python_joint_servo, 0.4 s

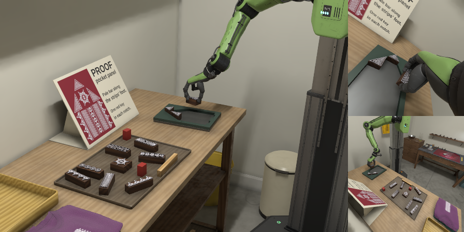R joints -50 58 95 -53 121, 168 -571 88, -1 -5 -100, 22 -97 5, 37, tips 15 21 124, 24 72 125, 6 75 125, -10 42 56. Torso joints 872. Base. Camera 1789 696 854, -70 -60 -39, -66 75 3
arm.servo_j([-0.877, 1.016, 1.660, -0.924, 2.105])
arm.gripper.move(0.037)
arm.move_thumb(0.015, 0.021, 0.124)
arm.move_index(0.024, 0.072, 0.125)
arm.move_middle(0.006, 0.075, 0.125)
arm.move_ring(-0.010, 0.042, 0.056)
torso.move(0.872)
base.move(0.000, 0.000, 0.000)

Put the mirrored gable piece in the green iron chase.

arm.servo_j([-0.726, 0.879, 1.516, -0.866, 1.913])
arm.gripper.move(0.023)
arm.move_thumb(0.015, 0.030, 0.123)
arm.move_index(0.023, 0.069, 0.124)
arm.move_middle(0.006, 0.069, 0.124)
arm.move_ring(-0.010, 0.041, 0.057)
base.move(0.000, 0.000, -0.001)
